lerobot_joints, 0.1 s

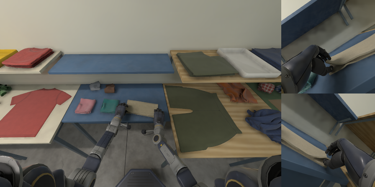R joints 7 1 -29 60 -125 -33 137, 548 -119 834, 71 -3 -70, 70 -10 71, 20, tips 15 29 125, 21 64 125, 4 64 125, -12 64 122, -27 67 109. L joints 19 11 -32 51 -2 22 12, 599 120 831, 68 -20 -71, -71 10 -70, 21, tips 15 -28 125, 21 -64 125, 4 -64 125, -13 -65 122, -28 -67 109. Torso joints 707. Base. Head 0 48. Camera 112 0 1566, 67 0 -75, 0 -100 0
{"right_j1.pos": 6.8, "right_j2.pos": 0.9, "right_j3.pos": -28.7, "right_j4.pos": 60.3, "right_j5.pos": -124.9, "right_j6.pos": -32.8, "right_j7.pos": 136.9, "right_grip.pos": 21, "right_thumb_x.pos": 15.0, "right_thumb_y.pos": 29.0, "right_thumb_z.pos": 124.6, "right_index_x.pos": 20.9, "right_index_y.pos": 64.2, "right_index_z.pos": 125.3, "right_middle_x.pos": 3.9, "right_middle_y.pos": 64.3, "right_middle_z.pos": 125.2, "right_ring_x.pos": -12.4, "right_ring_y.pos": 64.3, "right_ring_z.pos": 121.6, "right_little_x.pos": -27.1, "right_little_y.pos": 66.5, "right_little_z.pos": 109.4, "left_j1.pos": 19.0, "left_j2.pos": 11.0, "left_j3.pos": -32.5, "left_j4.pos": 50.7, "left_j5.pos": -1.7, "left_j6.pos": 21.8, "left_j7.pos": 11.6, "left_grip.pos": 22, "left_thumb_x.pos": 15.0, "left_thumb_y.pos": -28.1, "left_thumb_z.pos": 124.7, "left_index_x.pos": 21.5, "left_index_y.pos": -64.0, "left_index_z.pos": 125.2, "left_middle_x.pos": 3.7, "left_middle_y.pos": -64.0, "left_middle_z.pos": 125.0, "left_ring_x.pos": -12.7, "left_ring_y.pos": -64.8, "left_ring_z.pos": 121.5, "left_little_x.pos": -27.9, "left_little_y.pos": -67.2, "left_little_z.pos": 109.0, "t1.pos": 707.0, "forward.pos": 0.0, "left.pos": 0.0, "turn_left.pos": 0.0, "pan.pos": -0.1, "tilt.pos": 48.1}

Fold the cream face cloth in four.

{"right_j1.pos": 6.8, "right_j2.pos": 0.5, "right_j3.pos": -28.7, "right_j4.pos": 60.6, "right_j5.pos": -125.0, "right_j6.pos": -32.7, "right_j7.pos": 136.8, "right_grip.pos": 21, "right_thumb_x.pos": 14.8, "right_thumb_y.pos": 28.7, "right_thumb_z.pos": 124.2, "right_index_x.pos": 20.9, "right_index_y.pos": 64.6, "right_index_z.pos": 125.1, "right_middle_x.pos": 3.9, "right_middle_y.pos": 64.6, "right_middle_z.pos": 125.4, "right_ring_x.pos": -12.5, "right_ring_y.pos": 64.5, "right_ring_z.pos": 121.7, "right_little_x.pos": -27.3, "right_little_y.pos": 66.3, "right_little_z.pos": 109.1, "left_j1.pos": 19.6, "left_j2.pos": 10.9, "left_j3.pos": -32.8, "left_j4.pos": 51.1, "left_j5.pos": -2.3, "left_j6.pos": 21.5, "left_j7.pos": 12.1, "left_grip.pos": 21, "left_thumb_x.pos": 15.0, "left_thumb_y.pos": -28.4, "left_thumb_z.pos": 124.5, "left_index_x.pos": 21.5, "left_index_y.pos": -63.6, "left_index_z.pos": 125.1, "left_middle_x.pos": 3.7, "left_middle_y.pos": -64.3, "left_middle_z.pos": 125.0, "left_ring_x.pos": -12.8, "left_ring_y.pos": -64.6, "left_ring_z.pos": 121.7, "left_little_x.pos": -27.8, "left_little_y.pos": -67.3, "left_little_z.pos": 108.9, "t1.pos": 707.0, "forward.pos": 0.0, "left.pos": 0.0, "turn_left.pos": 0.0, "pan.pos": -0.2, "tilt.pos": 48.2}
